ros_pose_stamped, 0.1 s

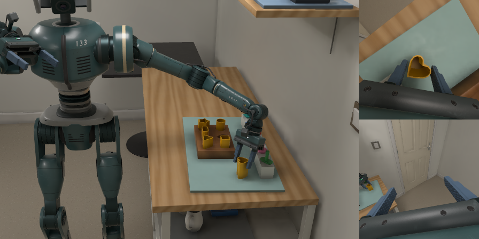R 446 -26 1347, 61 72 -32, 79 -57 23, 110. L 286 659 873, 21 -26 -94, -78 -63 0, 53. Base. Camera 1718 244 1797, -89 10 -45, 10 99 2
right_pose: {position: {x: 0.4463, y: -0.0260, z: 1.3469}, orientation: {x: -0.689, y: -0.431, z: -0.555, w: 0.178}}
right_gripper: {position: 0.1100}
left_pose: {position: {x: 0.2859, y: 0.6588, z: 0.8728}, orientation: {x: 0.889, y: -0.425, z: 0.156, w: 0.074}}
left_gripper: {position: 0.0525}
base: {forward: 0.0000, left: 0.0000, turn_left: 0.000}

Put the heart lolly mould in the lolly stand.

right_pose: {position: {x: 0.4466, y: -0.0260, z: 1.3469}, orientation: {x: -0.689, y: -0.431, z: -0.555, w: 0.178}}
left_pose: {position: {x: 0.2859, y: 0.6588, z: 0.8729}, orientation: {x: 0.889, y: -0.425, z: 0.156, w: 0.074}}
left_gripper: {position: 0.0395}
base: {forward: 0.0000, left: -0.0001, turn_left: 0.000}
